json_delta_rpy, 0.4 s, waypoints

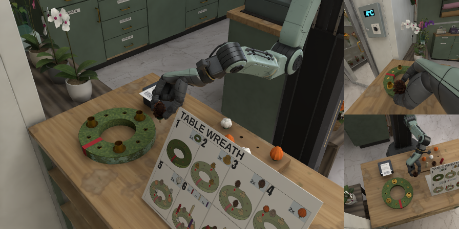R 684 -98 186, 64 2 -77, 3 -100 0, 19, tips 20 30 149, 21 82 150, 8 54 76, -14 52 68. Camera 1199 553 810, -51 -60 -61, -75 66 -1

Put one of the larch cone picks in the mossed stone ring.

{"arm": {"position": {"x": 119.5, "y": -104.8, "z": -37.9}, "rotation": {"roll": 0.0, "pitch": -0.3, "yaw": -2.9}, "grip": 0.03, "thumb": {"thumb_x": 1.4, "thumb_y": 10.9, "thumb_z": -2.0}, "index": {"index_x": 1.3, "index_y": -10.6, "index_z": -2.2}, "middle": {"middle_x": 0.0, "middle_y": 0.1, "middle_z": 0.0}, "ring": {"ring_x": 0.0, "ring_y": 0.1, "ring_z": 0.0}}}
